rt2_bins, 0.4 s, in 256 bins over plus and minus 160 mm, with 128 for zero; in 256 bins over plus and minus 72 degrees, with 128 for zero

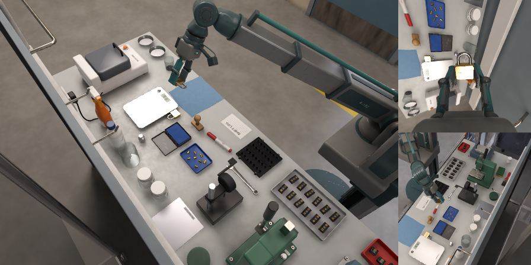R 554 659 378, 0 49 -87, -19 86 48, 39. Base. Camera -12 1018 1042, 44 -35 -83, -62 -79 0

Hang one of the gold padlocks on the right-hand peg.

0 126 169 161 132 164 80 176 128 128 128
